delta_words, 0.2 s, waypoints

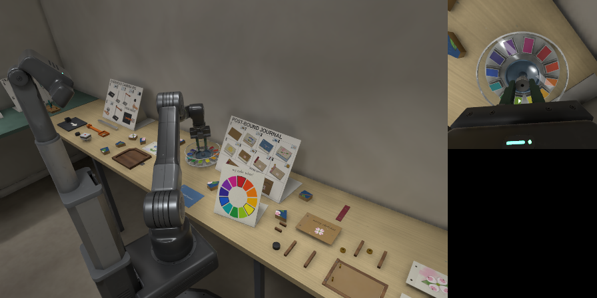R -187 856 1421, 0 100 0, 99 0 12, 29. Base. Camera 928, -4 53 85, 100 7 0

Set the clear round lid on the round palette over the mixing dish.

R down 6 close 29 B500500500
